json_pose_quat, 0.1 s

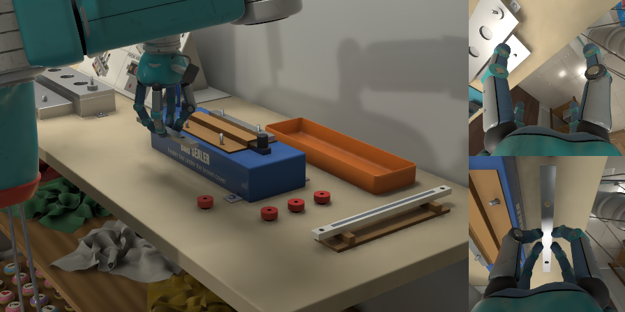R 388 -84 95, -1 0 -100, -64 77 0, 20, tips 0 -16 122, 17 0 123, 0 17 122, -17 0 122. L 339 336 191, 0 0 -100, 0 -100 0, 126, tips 0 73 123, 73 0 123, 0 -73 123, -73 0 123. Camera -275 -1090 495, 58 73 -35, 78 -63 -2
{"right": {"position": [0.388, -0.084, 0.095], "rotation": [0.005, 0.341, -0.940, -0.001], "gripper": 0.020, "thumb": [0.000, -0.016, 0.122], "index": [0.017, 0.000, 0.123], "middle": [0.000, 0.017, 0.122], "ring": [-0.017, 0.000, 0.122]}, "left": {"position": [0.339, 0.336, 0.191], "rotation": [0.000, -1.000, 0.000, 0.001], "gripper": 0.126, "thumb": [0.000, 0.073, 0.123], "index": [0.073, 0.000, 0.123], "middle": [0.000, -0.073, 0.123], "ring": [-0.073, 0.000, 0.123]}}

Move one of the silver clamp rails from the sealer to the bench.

{"right": {"position": [0.379, -0.083, 0.052], "rotation": [0.007, 0.342, -0.940, -0.002], "gripper": 0.006, "thumb": [0.000, -0.009, 0.118], "index": [0.003, 0.000, 0.116], "middle": [0.001, 0.005, 0.116], "ring": [-0.005, 0.000, 0.116]}, "left": {"position": [0.339, 0.337, 0.191]}}
